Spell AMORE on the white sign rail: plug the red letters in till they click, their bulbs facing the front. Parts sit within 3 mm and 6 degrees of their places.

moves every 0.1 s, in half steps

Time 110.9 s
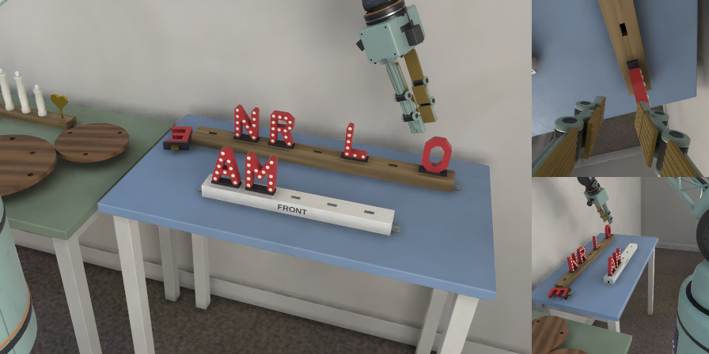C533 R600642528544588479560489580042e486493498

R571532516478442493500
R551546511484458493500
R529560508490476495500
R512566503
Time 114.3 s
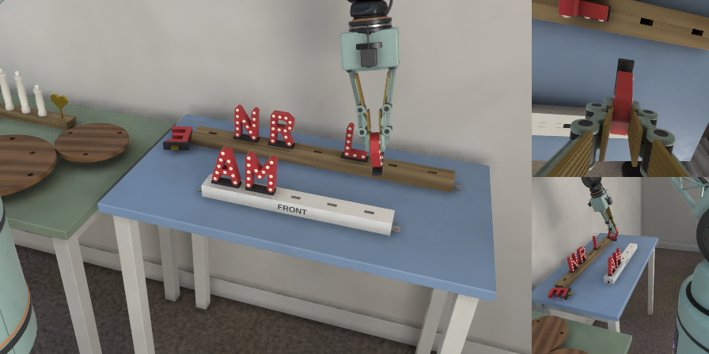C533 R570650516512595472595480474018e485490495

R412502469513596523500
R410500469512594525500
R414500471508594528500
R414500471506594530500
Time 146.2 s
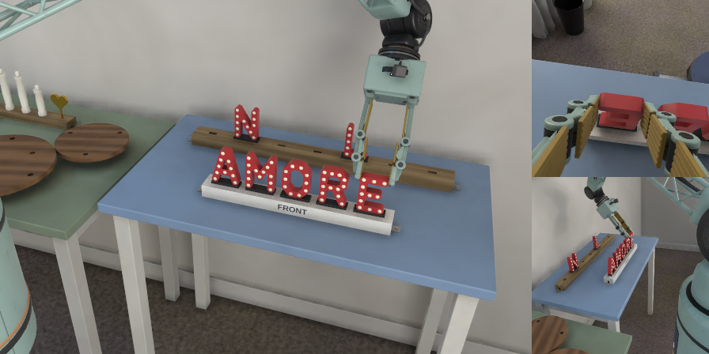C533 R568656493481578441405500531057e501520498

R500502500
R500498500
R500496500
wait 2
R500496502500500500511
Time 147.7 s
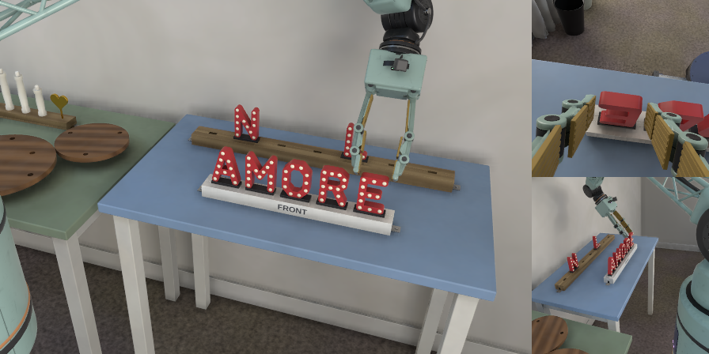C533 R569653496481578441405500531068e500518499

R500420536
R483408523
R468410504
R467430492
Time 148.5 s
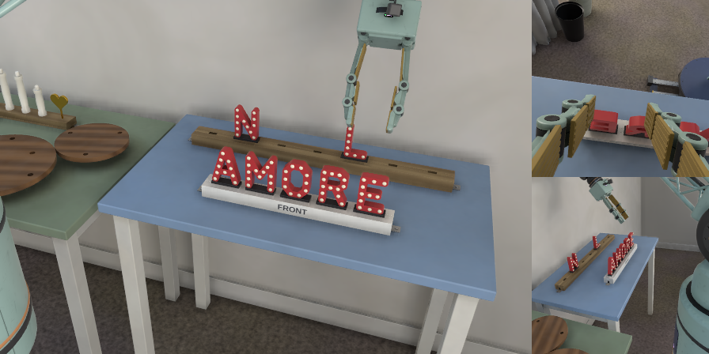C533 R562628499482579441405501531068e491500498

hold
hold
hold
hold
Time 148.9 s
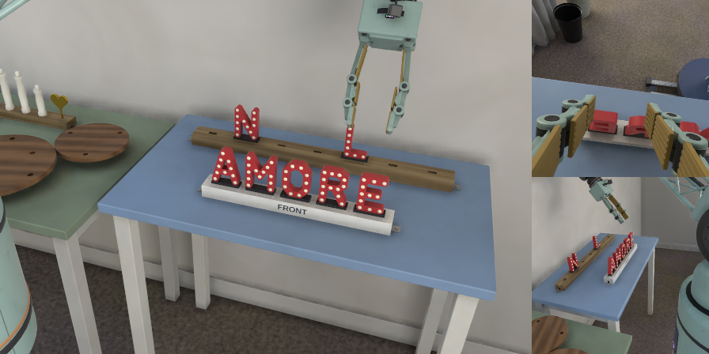C533 R562628499481578441405500531068e491501498

hold
hold
hold
hold
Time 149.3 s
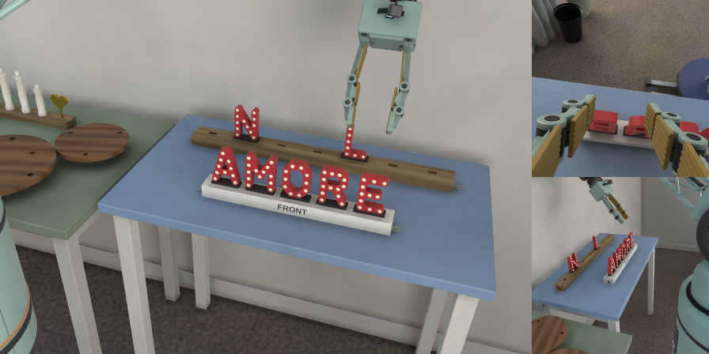C533 R562628499481578441405500531068e491501498

hold
hold
hold
hold
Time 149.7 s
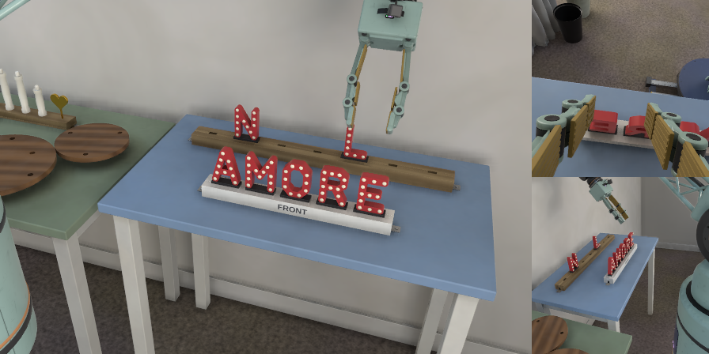C533 R562628499481578441405500531068e491501498

done
